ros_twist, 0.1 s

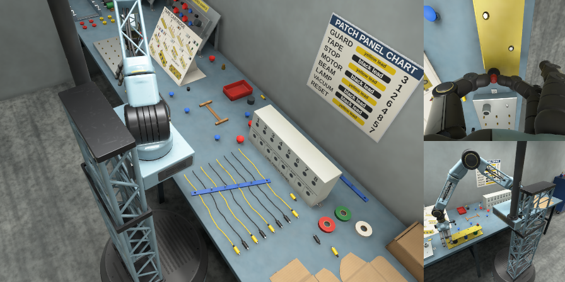R 307 657 105, 0 0 -100, -98 18 0, 11, tips 0 -20 157, 30 100 174, 0 15 160, -30 101 173. Base. Camera -230 -698 1228, 41 51 -76, 82 -58 6

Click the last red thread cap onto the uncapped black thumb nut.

twist: {linear: {x: 0.001, y: 0.002, z: -0.005}, angular: {x: 0.00, y: 0.00, z: 0.00}}
gripper: {position: 0.000}
thumb: {thumb_x: 0.000, thumb_y: 0.000, thumb_z: 0.000}
index: {index_x: 0.000, index_y: 0.000, index_z: 0.000}
middle: {middle_x: 0.000, middle_y: 0.000, middle_z: 0.000}
ring: {ring_x: 0.000, ring_y: 0.000, ring_z: 0.000}
cmd_vel: {linear: {x: 0.000, y: 0.000}, angular: {z: 0.00}}
